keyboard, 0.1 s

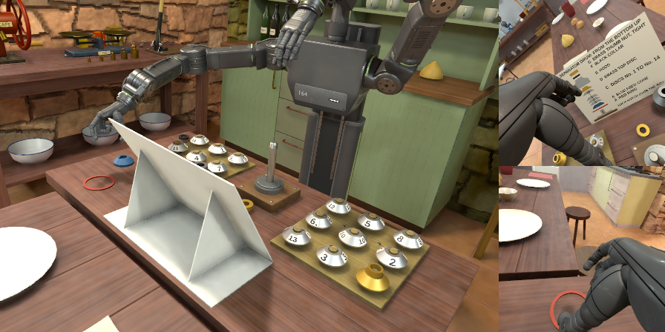R -379 445 1005, 11 85 -52, -95 -7 -30, 40, tips 13 2 101, 13 74 99, 5 37 63, -8 34 56, -18 32 50. L 105 165 940, -5 100 4, 55 -1 83, 81, tips 13 10 103, 18 -89 104, 3 -90 105, -11 -90 102, -24 -88 86. Base. Camera 1346, 3 45 89, 100 -8 0

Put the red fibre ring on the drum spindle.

R> f18 w1 x13 thumb 0 3 0 index 0 -4 0 L> d17 f11 s9 i1 j1
